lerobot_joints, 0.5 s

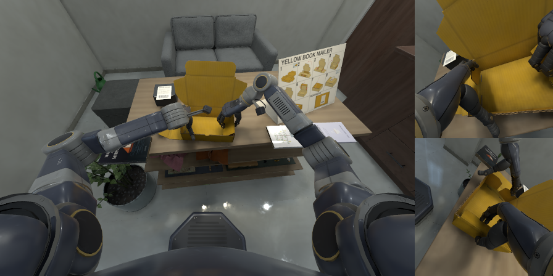R joints 30 64 -62 68 84 -86 -60, 541 -105 48, 0 -4 -100, 1 100 -4, 39, tips 15 18 125, 24 72 125, 6 73 125, -10 41 64, -21 40 59. L joints 33 69 -88 103 31 -81 84, 531 75 56, 9 -15 -98, -98 -21 -6, 96, tips 15 36 107, 21 -129 108, 4 -130 109, -13 -130 106, -30 -124 85. Torso joints 501. Base. Head 0 54. Camera 106 0 552, 58 0 -82, 0 -100 0
{"right_j1.pos": 29.5, "right_j2.pos": 63.9, "right_j3.pos": -61.5, "right_j4.pos": 68.0, "right_j5.pos": 84.1, "right_j6.pos": -85.9, "right_j7.pos": -59.7, "right_grip.pos": 41, "right_thumb_x.pos": 14.6, "right_thumb_y.pos": 18.3, "right_thumb_z.pos": 124.7, "right_index_x.pos": 24.1, "right_index_y.pos": 72.3, "right_index_z.pos": 125.3, "right_middle_x.pos": 6.2, "right_middle_y.pos": 73.2, "right_middle_z.pos": 124.9, "right_ring_x.pos": -9.7, "right_ring_y.pos": 40.8, "right_ring_z.pos": 64.4, "right_little_x.pos": -21.1, "right_little_y.pos": 39.7, "right_little_z.pos": 58.7, "left_j1.pos": 33.4, "left_j2.pos": 68.5, "left_j3.pos": -88.0, "left_j4.pos": 102.9, "left_j5.pos": 31.0, "left_j6.pos": -80.8, "left_j7.pos": 83.8, "left_grip.pos": 100, "left_thumb_x.pos": 14.9, "left_thumb_y.pos": 35.7, "left_thumb_z.pos": 106.6, "left_index_x.pos": 21.3, "left_index_y.pos": -128.8, "left_index_z.pos": 108.0, "left_middle_x.pos": 4.0, "left_middle_y.pos": -130.1, "left_middle_z.pos": 108.6, "left_ring_x.pos": -12.6, "left_ring_y.pos": -130.2, "left_ring_z.pos": 105.6, "left_little_x.pos": -30.3, "left_little_y.pos": -123.8, "left_little_z.pos": 84.8, "t1.pos": 500.7, "forward.pos": 0.0, "left.pos": 0.0, "turn_left.pos": 0.0, "pan.pos": 0.0, "tilt.pos": 54.5}

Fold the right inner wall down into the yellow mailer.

{"right_j1.pos": 29.4, "right_j2.pos": 63.9, "right_j3.pos": -61.5, "right_j4.pos": 67.8, "right_j5.pos": 84.1, "right_j6.pos": -85.9, "right_j7.pos": -59.8, "right_grip.pos": 40, "right_thumb_x.pos": 14.5, "right_thumb_y.pos": 19.4, "right_thumb_z.pos": 124.6, "right_index_x.pos": 24.2, "right_index_y.pos": 72.2, "right_index_z.pos": 125.4, "right_middle_x.pos": 6.1, "right_middle_y.pos": 73.3, "right_middle_z.pos": 124.8, "right_ring_x.pos": -9.8, "right_ring_y.pos": 40.8, "right_ring_z.pos": 64.4, "right_little_x.pos": -20.7, "right_little_y.pos": 39.7, "right_little_z.pos": 58.4, "left_j1.pos": 34.3, "left_j2.pos": 67.2, "left_j3.pos": -89.9, "left_j4.pos": 103.7, "left_j5.pos": 27.6, "left_j6.pos": -79.7, "left_j7.pos": 84.9, "left_grip.pos": 100, "left_thumb_x.pos": 15.2, "left_thumb_y.pos": 18.8, "left_thumb_z.pos": 117.5, "left_index_x.pos": 20.8, "left_index_y.pos": -117.4, "left_index_z.pos": 114.5, "left_middle_x.pos": 4.1, "left_middle_y.pos": -123.3, "left_middle_z.pos": 111.1, "left_ring_x.pos": -12.7, "left_ring_y.pos": -123.0, "left_ring_z.pos": 110.6, "left_little_x.pos": -28.8, "left_little_y.pos": -118.6, "left_little_z.pos": 90.6, "t1.pos": 500.6, "forward.pos": 0.0, "left.pos": 0.0, "turn_left.pos": 0.0, "pan.pos": 0.0, "tilt.pos": 54.5}
